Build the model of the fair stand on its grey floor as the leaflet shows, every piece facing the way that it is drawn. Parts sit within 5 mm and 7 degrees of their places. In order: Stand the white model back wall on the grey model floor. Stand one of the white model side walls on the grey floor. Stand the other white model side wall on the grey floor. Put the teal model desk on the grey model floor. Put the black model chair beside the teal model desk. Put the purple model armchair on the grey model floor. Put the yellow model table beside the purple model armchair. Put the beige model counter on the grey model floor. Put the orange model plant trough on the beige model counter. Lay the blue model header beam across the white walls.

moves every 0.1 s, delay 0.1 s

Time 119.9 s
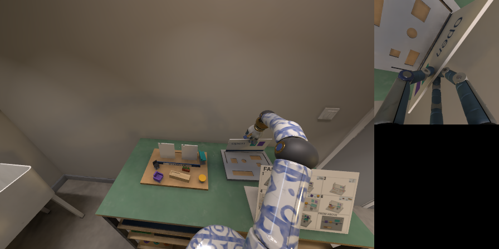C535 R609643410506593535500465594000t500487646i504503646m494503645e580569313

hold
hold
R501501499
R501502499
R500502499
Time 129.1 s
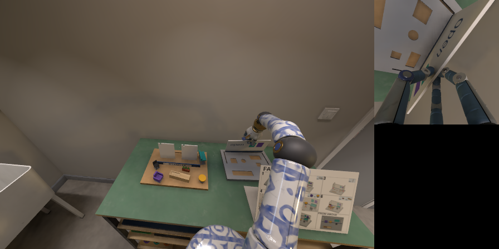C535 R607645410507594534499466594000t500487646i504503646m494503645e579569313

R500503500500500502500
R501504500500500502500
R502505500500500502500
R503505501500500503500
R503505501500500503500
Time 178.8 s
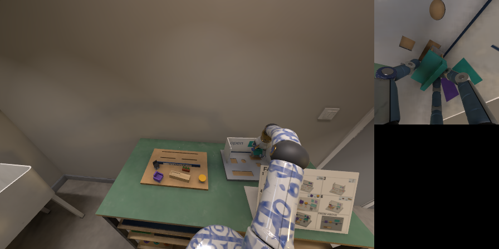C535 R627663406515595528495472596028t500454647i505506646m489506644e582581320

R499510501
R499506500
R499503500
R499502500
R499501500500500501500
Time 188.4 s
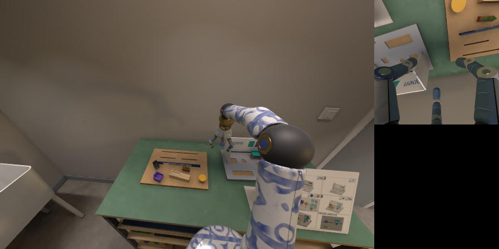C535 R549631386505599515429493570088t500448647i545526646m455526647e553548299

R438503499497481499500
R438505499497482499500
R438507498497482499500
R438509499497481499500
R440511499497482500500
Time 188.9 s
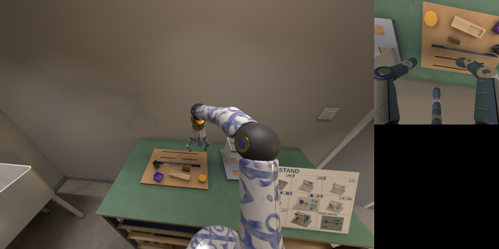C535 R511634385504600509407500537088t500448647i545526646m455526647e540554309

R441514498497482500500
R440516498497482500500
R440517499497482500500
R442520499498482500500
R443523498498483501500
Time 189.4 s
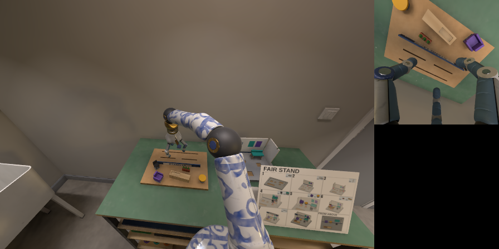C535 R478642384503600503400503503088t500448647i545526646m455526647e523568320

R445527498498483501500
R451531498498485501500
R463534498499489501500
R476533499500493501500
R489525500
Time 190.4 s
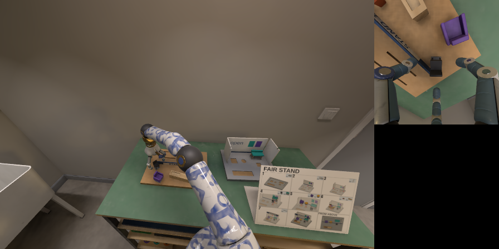C535 R450665383502600500403502474088t500448647i545526646m455526647e505591325

R500502501501500501500t500503500i497499500m502499500
R500504501t500508500i493496500m507496500
R501508501t500512500i489494500m510494500
R501513501t500512500i490494500m510494500
R500514501t500512500i490494500m511494500
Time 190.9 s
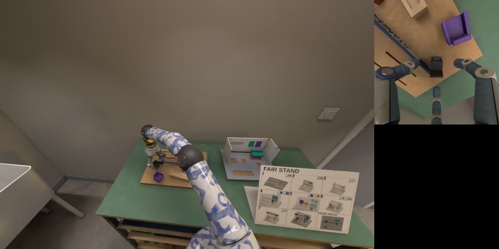C535 R450668383501600500403501474070t500457647i537522646m462522647e505592326

R500513500t500502500i498499500m503498500
R500510499t500506499i493496499m508496498
R500506499t500503500i497498500m504498500
Rt500504499i496498499m504498499
R500500500t500507499i492495498m509495498
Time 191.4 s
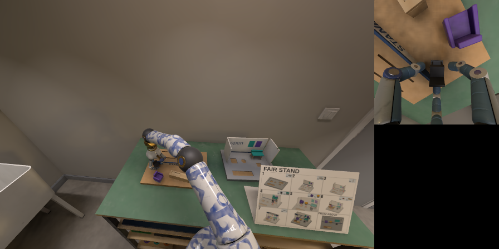C535 R450674383501600500403501474050t500467646i529517646m472517646e505594327

Rt500501500i499499500m501499500
Rt500504499i495497499m505497499
Rt500503502i497498501m503498501
Ri497498501m503498501
Rt500504501i497498501m503498501
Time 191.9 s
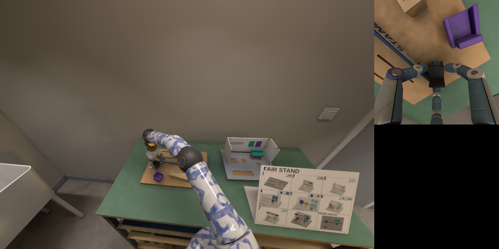C535 R450674383501600500403501474037t500473647i523513646m478513646e505594327

Rt500506500i497498501m503498501
Rt500507499m503498501
Rt500508499i497498501m503498501
Rt500510497m504498500
Rt500510496i496496499m505497499
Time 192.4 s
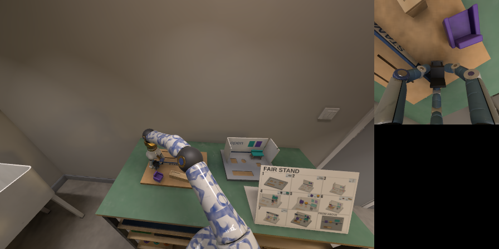C535 R450674383501600500403501474031t500478648i522514648m481511648e505593327

Rt500510495i495493497m505496498
Rt500508496m506495498
Rt500507496i496491497m506494497
hold
hold
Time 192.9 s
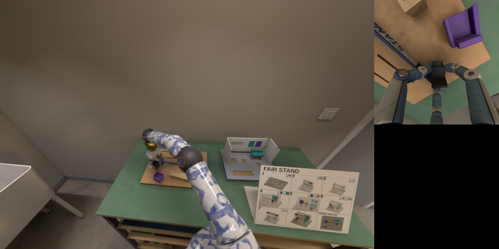C535 R450674383501600500403501474029t500479646i523514648m482511648e505593327

hold
R500499500
R500494500
R502487500500501501500
R508476500500505500500
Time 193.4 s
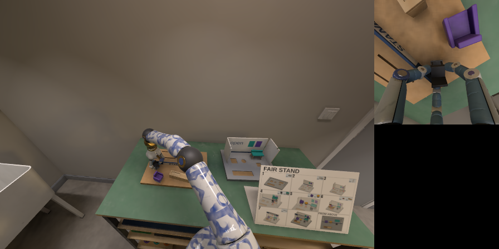C535 R450672383501600500403501474029t500479646i524513648m483510647e506592326

R516466501501510499500
R529461501501518499500
R541459501501527500500e532460492
R551463501501533499500
R554468501501535499500
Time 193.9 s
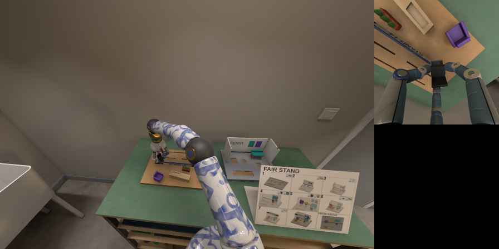C535 R463655384501600502400501502029t500479646i524513648m483510647e515577323

R555472501501535499500
R557475501502536499500
R556478501502536499500
R557480501502537500500
R556483502502536500500
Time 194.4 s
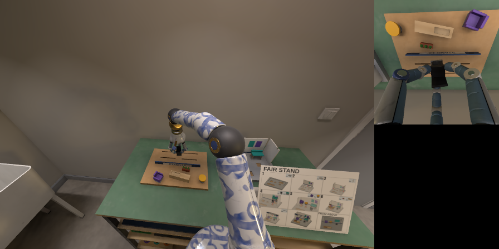C535 R496639384504600505428500570029t500479646i524513648m483510647e533557311

R557484501502536500500
R557487501503536500500
R556489501503535500500
R556491501503535500500
R556493501503536500500
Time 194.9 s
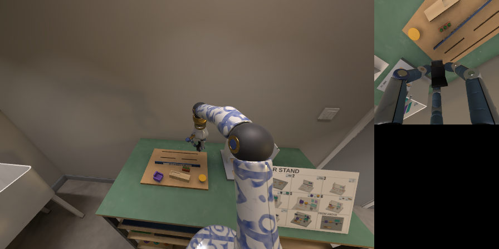C535 R528631385507600507490494599029t500479646i524513648m483510647e542550304

R555495501504535501500
R556498501504535501500
R556500501504536501500
R556502501505536501500
R556505501505535501500
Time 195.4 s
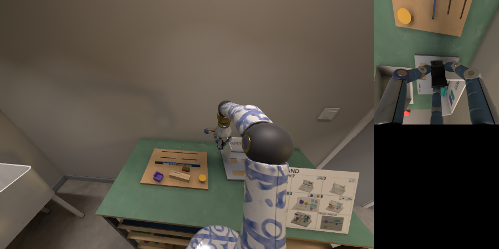C535 R559630386509599509556487582029t500479646i524513648m483510647e548549302

R556507501505536502500
R555510501505535502500
R555513501505535502500
R555516501506535502500
R555520501506535502500
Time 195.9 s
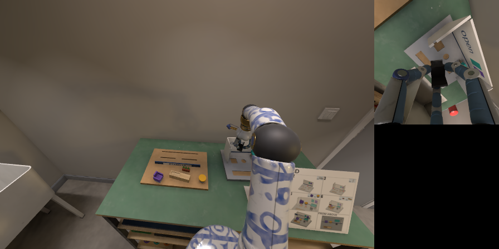C535 R590635386512599511596486526029t500479646i524513648m483510647e556554307

R555524501506535502500
R555528501506534502500
R551534501506532502500
R544538501506528502500
R531539500504520502500
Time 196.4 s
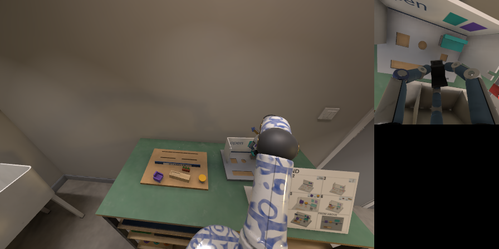C535 R620651387515598513592491461029t500479646i524513648m483510647e568567317

R517535500502512501500
R507526500
R501517500501501499500
R499508500
hold
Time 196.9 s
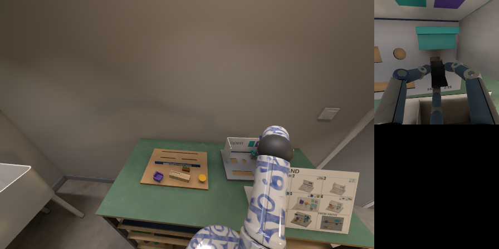C535 R627666388516598514584494447029t500479646i524513648m483510647e571573321

hold
hold
R499501500501501499500
R499503500501502497500
R499508500501504495500e494499502
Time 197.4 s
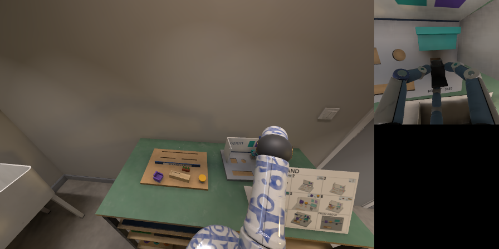C535 R627666388517597515584493446029t500479646i524513648m483510647e570573321

R498512500501505494500
R498511499
R499509499500501498500
R500506499
R499504499
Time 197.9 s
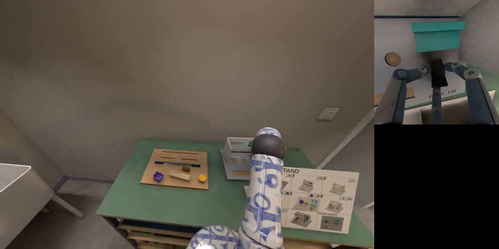C535 R626672387525596515580488441029t500479646i524513648m483510647e567573323

hold
R498501499
R499500499499500501500
R500500499498500502500
R501501501497500504500
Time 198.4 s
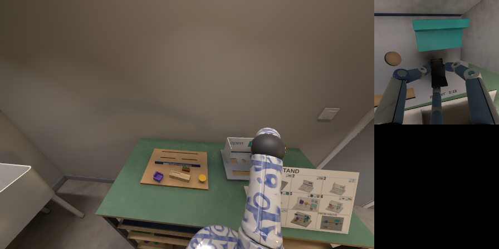C535 R626673387524596514580488442029t500479646i524513648m483510647e567574323

R502502502495500506500
R504502503493500508500
R505502504493500508500
R503502502496500506500
hold
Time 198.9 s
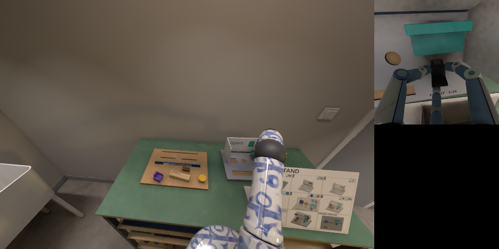C535 R627674388511599503582492443029t500480646i525512648m484509647e574583325

hold
hold
Rt500495500i502503499m496502500
Rt500496498m497502499
hold
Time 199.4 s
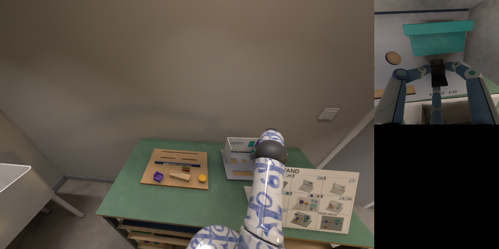C535 R627674388511599503582493443033t500477645i526514648m482510646e575584325

Rt500494500m498502500
R500499500t500494502m499501501
hold
hold
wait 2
R500494500t500496500i502502499m490505499
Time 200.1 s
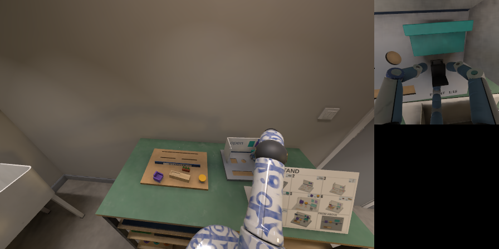C535 R627674388511599503582493443040t500470646i527515647m480512647e575583325

R500487500t500490500i507504499m485508499
R499476500t500489501i509505500m485508500
R495467500499498500500i507504500
R482462498498490500500t500497500
R467462496498481500500
